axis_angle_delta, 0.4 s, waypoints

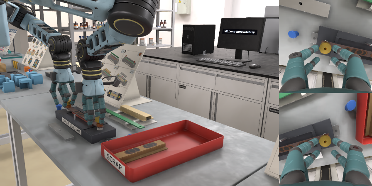R 335 -119 922, 0 0 -100, -28 -96 0, 33, tips 18 -25 131, 19 25 131, -19 24 131, -19 -24 131. L 335 116 921, 0 0 -100, 22 -98 0, 32, tips 18 24 131, 19 -24 131, -19 -24 131, -19 24 131. Base. Camera -53 -843 1232, 60 75 -27, 78 -62 0

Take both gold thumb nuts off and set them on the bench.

right position: 1.5 1.4 -0.1; rotation: 0.00 0.00 -1.00 68.4; gripper: 3.3; index: 0.0 0.0 0.0; middle: 0.0 0.0 0.0; ring: 0.0 0.0 0.0
left position: 0.7 1.9 0.0; rotation: 0.01 0.00 -1.00 68.4; gripper: 3.2; thumb: 0.0 0.0 0.0; index: 0.0 0.1 0.0; middle: 0.0 0.0 0.0; ring: 0.0 0.0 0.0
base: 0.0 0.0 0.0
